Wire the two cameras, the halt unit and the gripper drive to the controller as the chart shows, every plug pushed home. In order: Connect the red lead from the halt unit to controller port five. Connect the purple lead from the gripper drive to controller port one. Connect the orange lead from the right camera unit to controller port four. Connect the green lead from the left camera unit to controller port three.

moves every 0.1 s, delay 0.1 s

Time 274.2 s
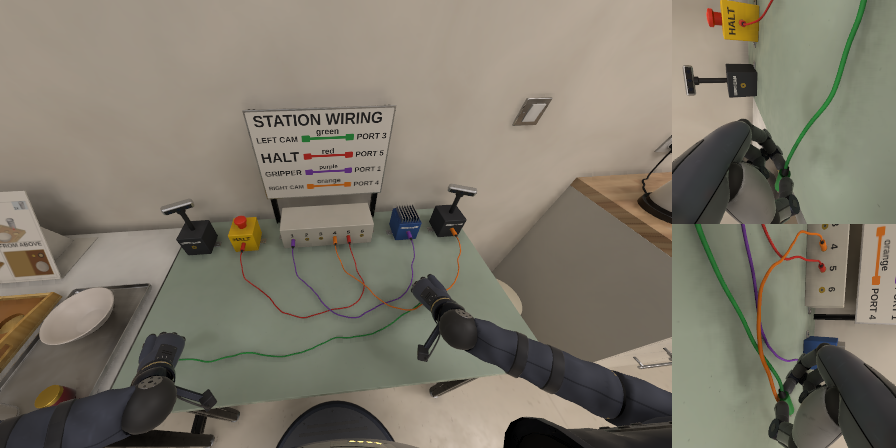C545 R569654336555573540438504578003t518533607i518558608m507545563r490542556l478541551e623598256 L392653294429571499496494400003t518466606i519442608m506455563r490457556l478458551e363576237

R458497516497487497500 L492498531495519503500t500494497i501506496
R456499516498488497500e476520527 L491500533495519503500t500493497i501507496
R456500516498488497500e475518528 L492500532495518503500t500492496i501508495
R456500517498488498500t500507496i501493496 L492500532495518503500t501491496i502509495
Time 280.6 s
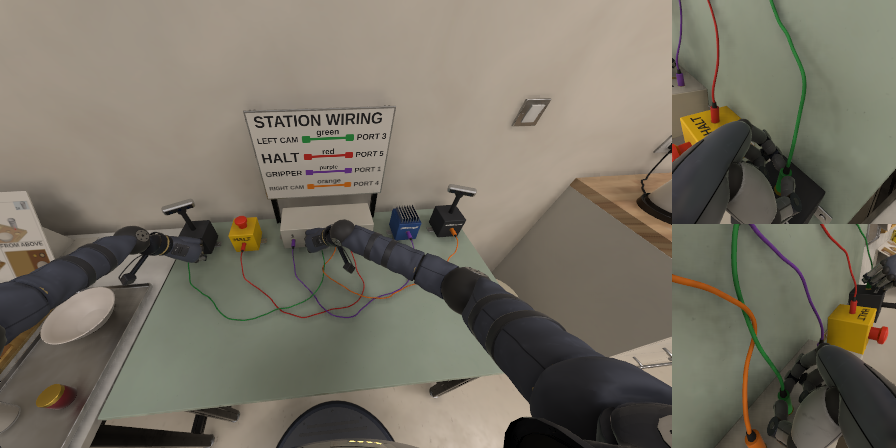C545 R486656387511569572406530485002t520534606i519557608m507545562r490543556l478542551e564603312 L376655375465570563412453503003t521466607i518442607m506455563r490457556l478458551e375578277

R502499510 L500500511
hold
hold
R502500510 Lt498476484i505522485
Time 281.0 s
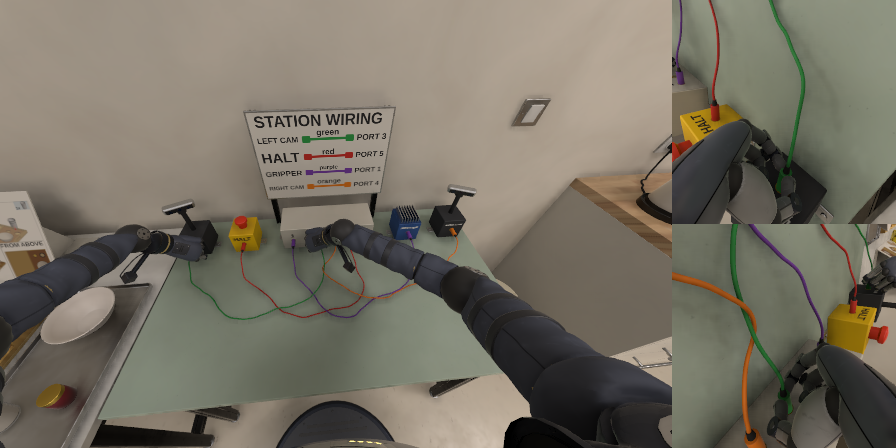C545 R486656388510569572406530485002t520534606i519557608m507545562r490543556l478542551e564603312 L376655377465570563412453503003t521466607i518443607m506455563r490457556l478458551e376579279

R503500508 L501500505
R503499503 L501500501
R503499501501501500500t500512493i502488493 L501500499t498487492i502512493
Rt500500499i500499500 Lt500500499i500500499
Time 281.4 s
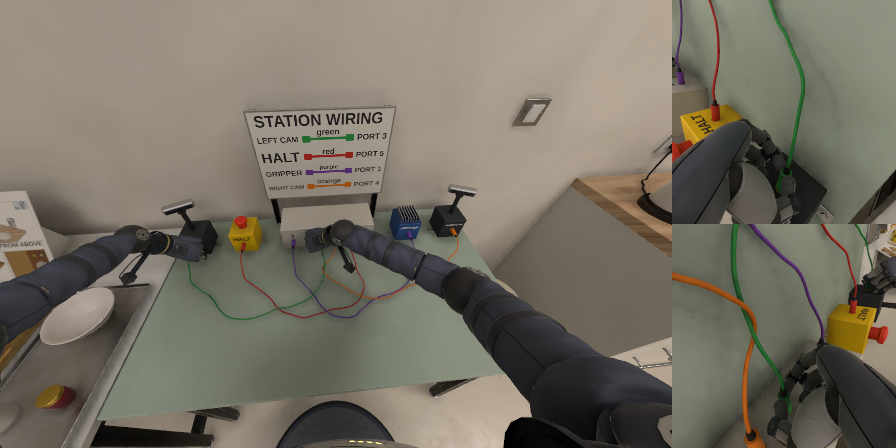C545 R486656387510568572406530485002t520534606i519558608m507545562r490543556l478542551e565603311 L376655375465569563411454502003t520466607i519443608m506455563r490457556l478458551e375578276

R503500501t500498500i499501500 Lt500502500i499499500
Rt500496501i498502500 L501500499t501503500i499497500
Rt500495502i499503500 Lt500504500i499496500
R501500501t499493500i498508499m500499503r500499502l500499501 Lt499507499i499491499m500501503r500501502l500501501
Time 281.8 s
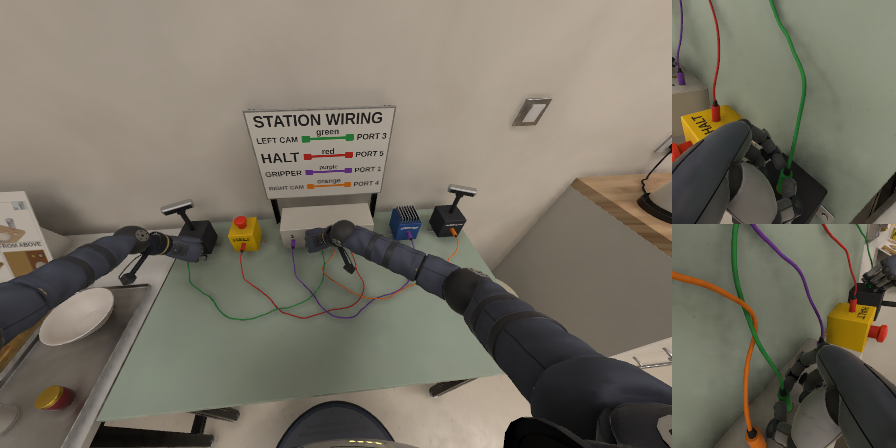C545 R486655387511568573406530486006t520532606i519560609m507545562r490543556l478542551e565603310 L376655375465569563411454502006t521469607i519441608m506455563r490457556l478458551e375578276

Rt498495500i498509499m500499507r500498506l500498505 Lt498505500i499493500m500501507r500503503l500502505
Rt498498499i498506499m500499508r500499505l500499504 Lt497502500i499495500m500502507r500502506l500501504
Ri499501500m500500506r500499503l501498504 Lm500500506r500501504l501502504
Rt499500500i500499500m500500505r500500502l501499504 Lm500500505l501501504
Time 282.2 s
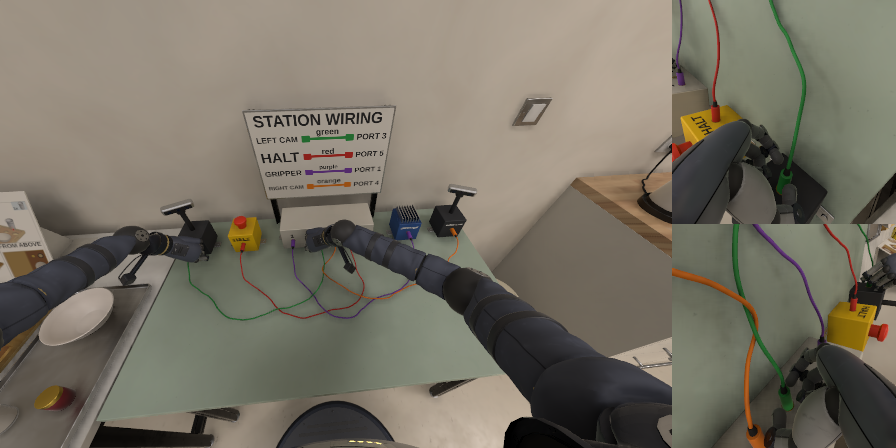C545 R486655387511568572406531486015t518526606i517569608m507543570r490541561l478540555e565603310 L376655375465569563412453502014t518474607i517433608m506457570r490460560l478460555e375578276

Rr500500502l501499504 Lr500500502l501501504
Rr500500502l500500503 Lr500500502
R500498498r500500502 L500497499m500500501r500500502
R501493496r500500502 L500492496r500500502l500500501
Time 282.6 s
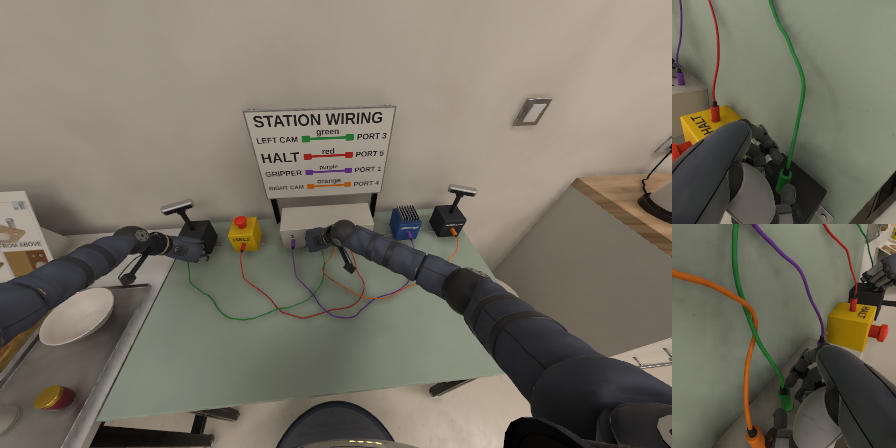C545 R486655387511568572406531486015t517526607i517568608m507543574r490541563l479539559e565603310 L376655375465569563412453502014t518474607i517432608m506457574r490460563l479461559e375578276

R502486492r500500502 L501486492r500500502
R503479487 L503480488r500500502
R507477481r500500501 L506478482
R514480473 L510479474e484480476
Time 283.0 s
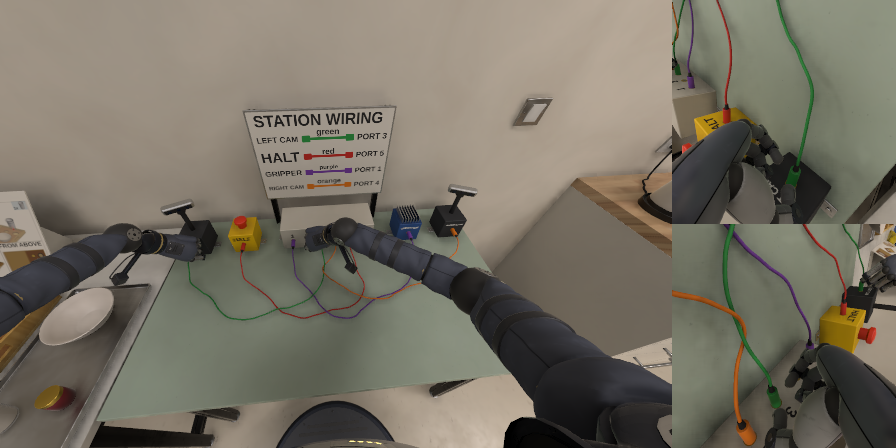C545 R487649382511568573406530485015t517526607i517568608m507543574r490541565l479539559e569603310 L376649371465569563412453502014t518474607i517432608m506457574r490460565l479461560e371575272

R521484465 L516482466
R526486459e539500485 L521485459
R529489455 L524488454
R530490454 L524488453
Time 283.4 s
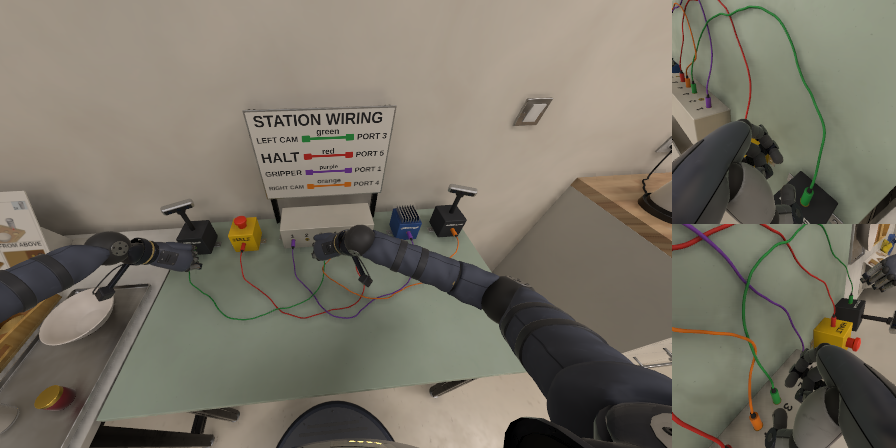C545 R496642367511568573406530486015t517526607i517568608m507544574r490541566l479539559e582603305 L384642356465569563412453502014t518474607i517432608m506457574r490460566l479461560e365567259

R530490454t500499500 L525489454t500501499i500499500
R530489455 L525489455
R526491460 L522490459
R520493469 L517492468t499500500
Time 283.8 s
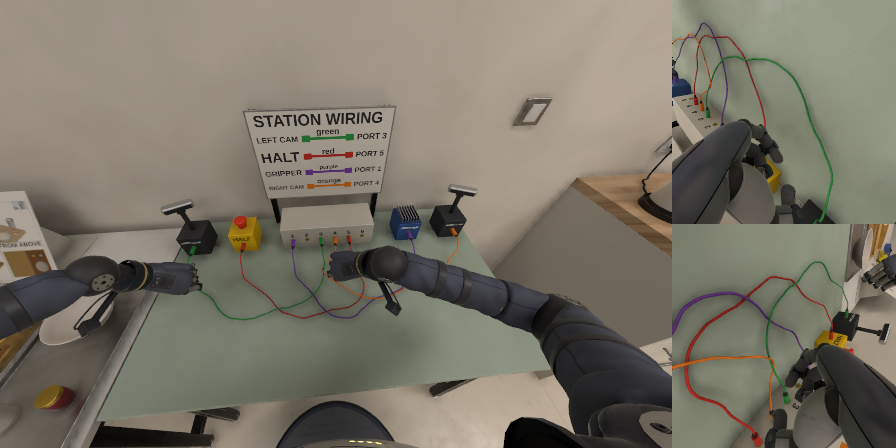C545 R509637348511568573406530485015t517525607i517568608m507544574r490541566l479539559e599602296 L394637336465569563412453502016t518475606i517432608m506457574r490460566l479461560e361561244

R513496481 L510495480
R505498492 L504499492
R501500499
hold
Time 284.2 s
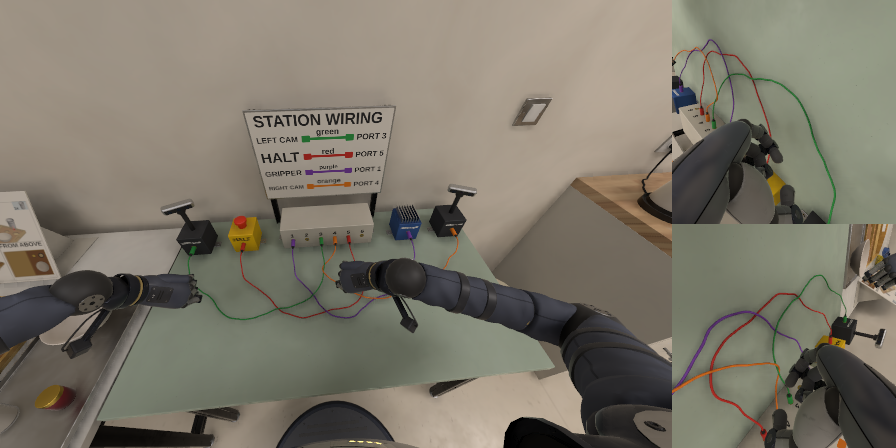C545 R513636341511568573406530486015t517525607i517568608m507544574r490541566l479539559e606600291 L398635329465569563412453502015t517474606i517431608m506457574r490460566l479461560e360557238

hold
hold
hold
hold
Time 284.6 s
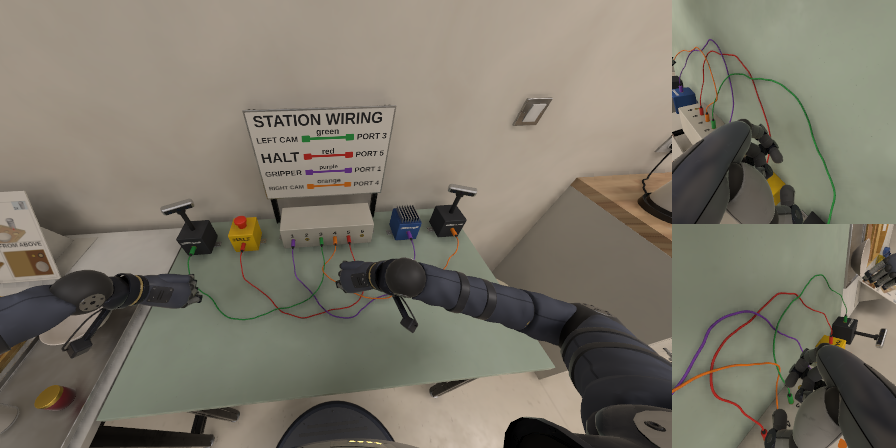C545 R513636341511568572406531486015t517525607i517568608m507544574r490541566l479539559e606600290 L398635329465569563411454502015t517474606i517431608m506457574r490460566l479461560e360558238

hold
hold
hold
hold
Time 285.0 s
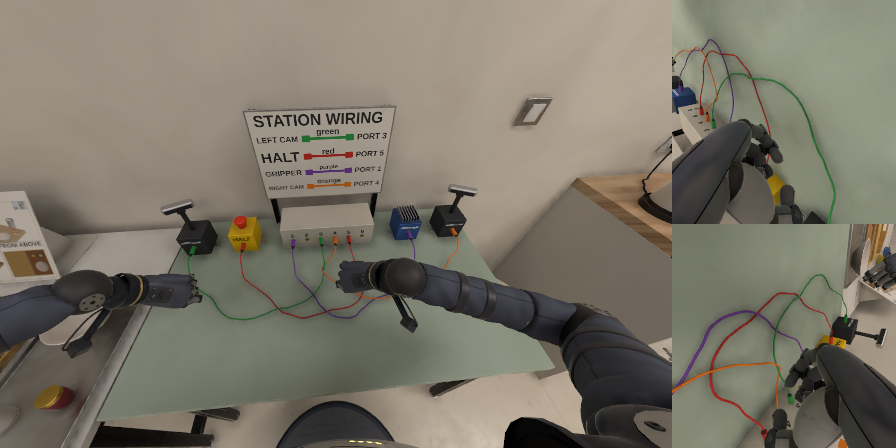C545 R513636341511568572406531486015t517525607i517568608m507544574r490541566l479539559e606600290 L398635329465569563411454502015t517474606i517431608m506457574r490460566l479461560e360558238

hold
hold
hold
hold
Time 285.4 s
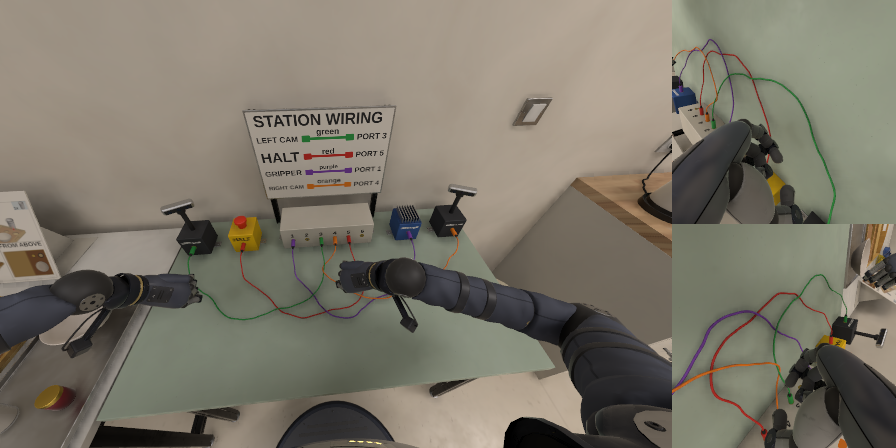C545 R513636341511568572406531486015t517525607i517568608m507544574r490541566l479539559e606600290 L398635329465569563411454502015t517474606i517431608m506457574r490460566l479461560e360558238

done
